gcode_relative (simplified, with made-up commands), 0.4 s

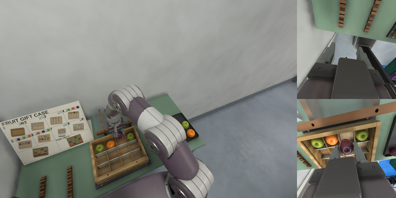R 480 -29 131, 0 0 -100, 0 -100 0, 45. L 244 407 169, -1 0 -100, 0 -100 0, 70. Base. Camera 16 -30 888, 63 -28 -72, -40 -92 0

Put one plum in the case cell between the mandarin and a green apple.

T1 G91 G1 X2.8 Y-0.1 Z-56.7 A0.0 B0.0 C0.0 S43.2
